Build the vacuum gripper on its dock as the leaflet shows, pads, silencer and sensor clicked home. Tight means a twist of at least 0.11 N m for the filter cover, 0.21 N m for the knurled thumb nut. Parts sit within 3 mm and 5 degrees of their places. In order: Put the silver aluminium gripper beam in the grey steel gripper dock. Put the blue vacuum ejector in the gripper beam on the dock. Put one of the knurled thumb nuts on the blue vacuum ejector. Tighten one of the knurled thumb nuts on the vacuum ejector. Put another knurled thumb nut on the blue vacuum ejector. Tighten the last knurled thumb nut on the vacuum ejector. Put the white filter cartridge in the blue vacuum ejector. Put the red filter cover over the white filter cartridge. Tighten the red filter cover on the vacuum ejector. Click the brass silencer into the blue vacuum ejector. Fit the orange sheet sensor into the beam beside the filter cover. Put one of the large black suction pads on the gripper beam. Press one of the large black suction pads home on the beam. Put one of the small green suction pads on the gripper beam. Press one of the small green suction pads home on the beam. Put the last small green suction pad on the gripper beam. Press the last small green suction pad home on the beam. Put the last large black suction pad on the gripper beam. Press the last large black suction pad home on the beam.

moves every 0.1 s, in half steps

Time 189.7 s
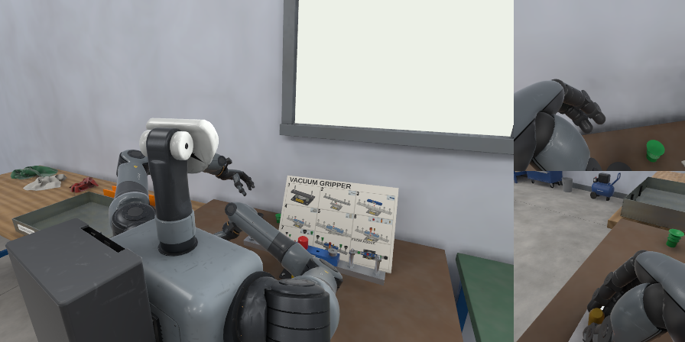C518 R454653450482586453407500536012t516532624i525560625m506560625r487540567e537620394 L488623547557579478464499407064t517493623i527413625m506413624r487460566e400566464

Rt504530488i499488495m500490494r500500497
Rt505536484i499483494m500485493
Ri499483493m500485492r500500497
Rt505533485m500484492r500500497
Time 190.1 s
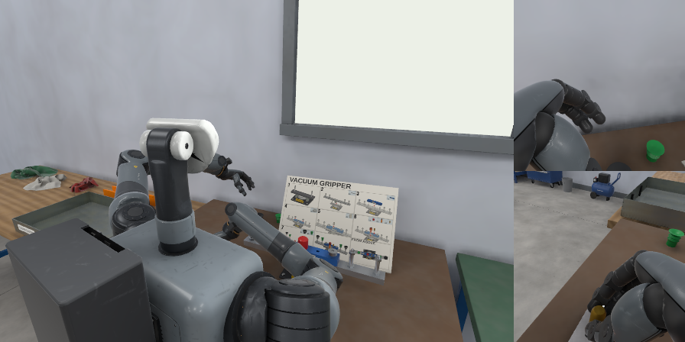C518 R454653450482586453407500536008t516536623i525561625m506560625r487540564e537620394 L488623547557579478464499407064t517493623i527413625m506413624r487460566e400566464

Rt505532485i499482493r500500497
Rr500500497
hold
Rr500501497
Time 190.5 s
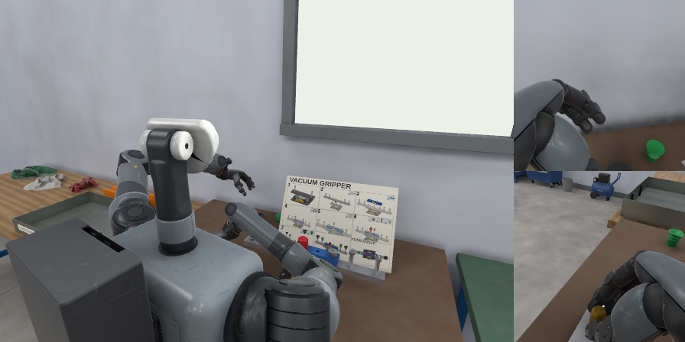C518 R454653450482586453407500536008t516536623i525561625m506560625r487541560e537620394 L488623547557579478464499407064t517493623i527413625m506413624r487460566e400566464

R499492498
R499476498e509486503
R502452499502506499500t506532485r500501498
R506428500502514501500
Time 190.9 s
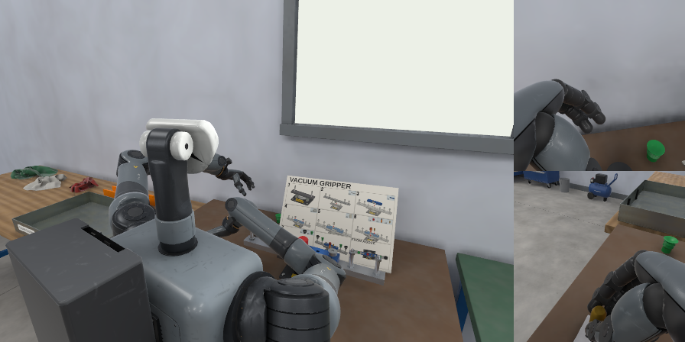C518 R454645450481587454408500539008t516536623i525561625m506560625r487542557e539618395 L488623547557579477464499407064t517493623i527413625m506413624r487460566e400566464

R520412498501522502500
R535402498502530501500e556470485
R551404497502532501500e568464477
R566410497502534501500
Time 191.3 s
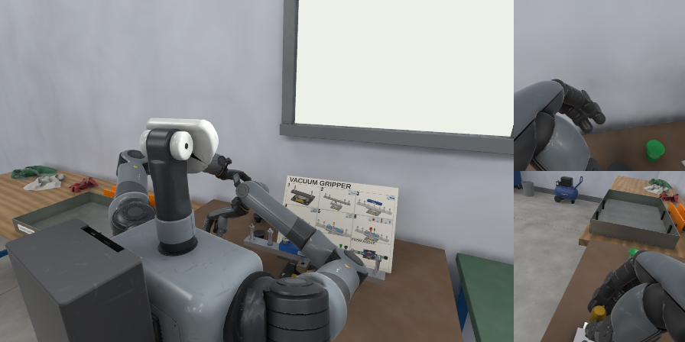C518 R462625450471587461419498558008t516536623i525561625m506560625r486542556e551612391 L488623547557579478464499407064t517493623i527413625m506413624r487460566e400566464

R580422496501534502500
R589432496501532502500
R594442494502532499500
R601450494502532499500
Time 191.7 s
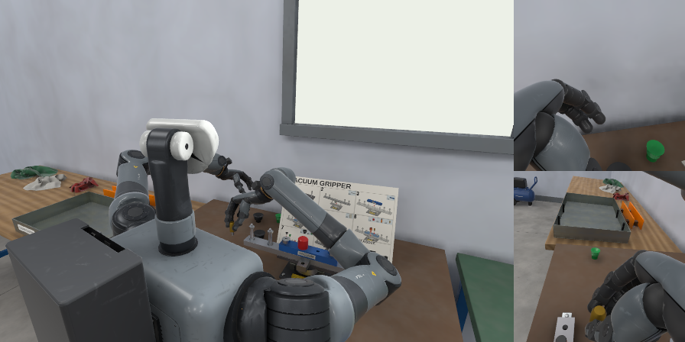C518 R482611449462588472436497577008t516536623i525561625m506560625r486542556e564608382 L488623547557579477464499407064t517493623i527413625m506413624r487460566e400566464

R605460495502532499500
R607468495502532499500
R607476495502532499500
R610482496502534499500
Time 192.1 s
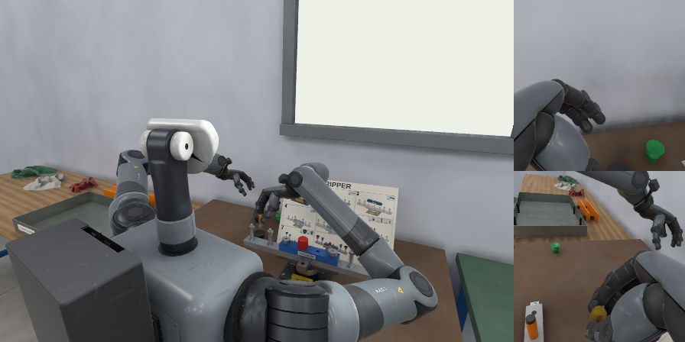C518 R505604448456588484457495590008t516536623i525561625m506560625r486542556e575607367 L488623547557579477464499407064t517493623i527413625m506413624r487460566e400566464

R609492494500532500500
R611500495500532500500
R611510495502532499500
R607520495503532497500
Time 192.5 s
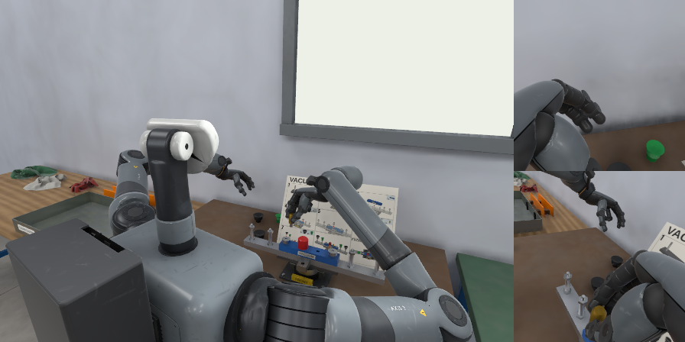C518 R529605448453588496481494598008t516536623i525561625m506560625r486542556e581608352 L488623547557579477464499407064t517493623i527413625m506413624r487460566e400566464

R601536494501534498500
R593554495501534498500
R572566495501530498500e502516437
R543568495501526498500
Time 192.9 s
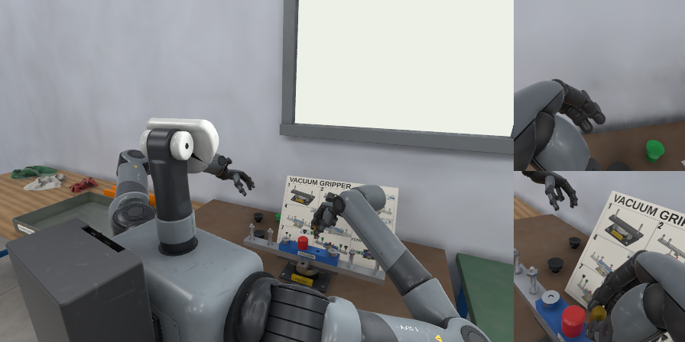C518 R547617447455589508504493600008t516536623i525561625m506560625r486542556e582611338 L488623547557579478464499407064t517493623i527413625m506413624r487460566e400566464

R518558499501518498500
R506540500
R500522500500502500500
R500508500500502500500
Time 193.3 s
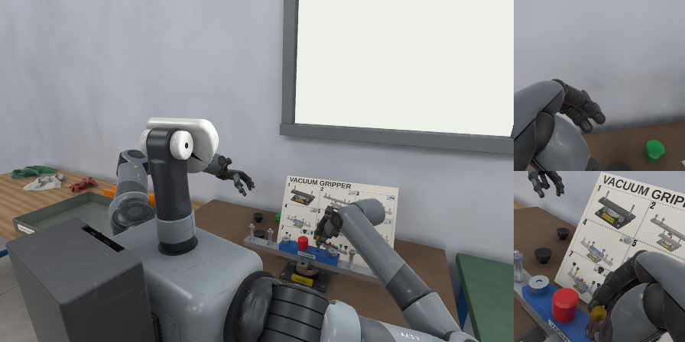C518 R548625447456589511510493599008t516536623i525561625m506560625r486542556e581614333 L488623547557579478464499407064t517493623i527413625m506413624r487460566e400566464

R500502500
Rt507531486m500483491r500501500
hold
hold
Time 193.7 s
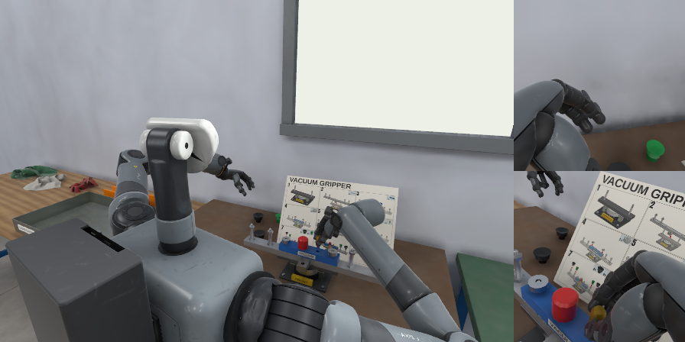C518 R548625447456589512511492599008t518536624i525561625m506560625r486543556e581614333 L488623547557579478464499407064t517493623i527413625m506413624r487460566e400566464

R500502500
R500506500499500502500
R498508501
R498510501t504529487i499483493m500485492
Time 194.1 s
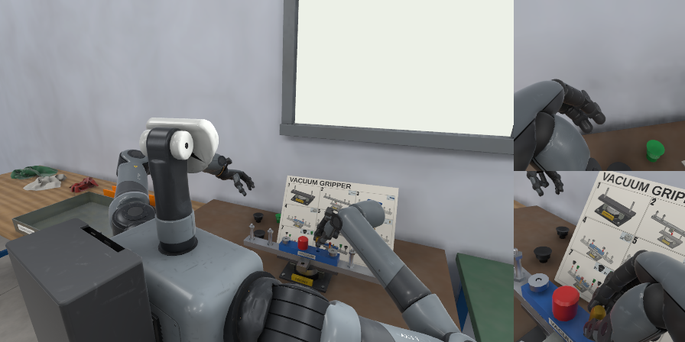C518 R548626447455589511511493599007t518536624i525561625m506560625r486543556e581615333 L488623547557579478464499407064t517493623i527413625m506413624r487460566e400566464

R500510500t503522491i499486495m500488494
R499510498
R499510498
R499510498
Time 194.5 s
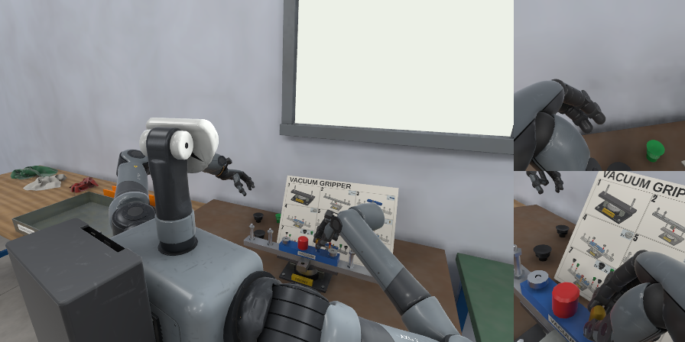C518 R548628447456589511511493599008t518536624i525561625m506560625r486543556e581616333 L488623547557579478464499407064t517493623i527413625m506413624r487460566e400566464

R500500500500500500500t503527489i499484494m500486493
Rt503529488i499483493m500485492
hold
hold
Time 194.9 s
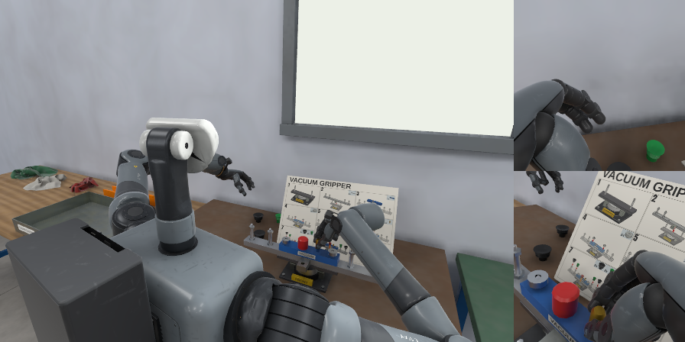C518 R548628447456589511511493599008t517536624i525560625m506560625r486543556e581616333 L488623547557579478464499407064t517493623i527413625m506413624r487460566e400566464

hold
hold
hold
R499500498
hold
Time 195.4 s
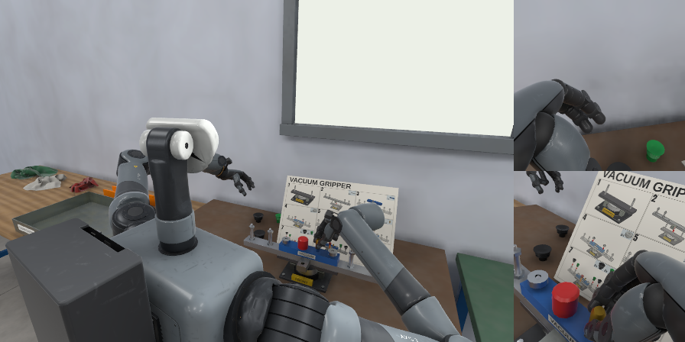C518 R548628447456589511511493599008t517536624i525560625m506560625r486543556e581616333 L488623547557579478464499407064t517493623i527413625m506413624r487460566e400566464

R501500498
R502502499
R501502502
R499500502
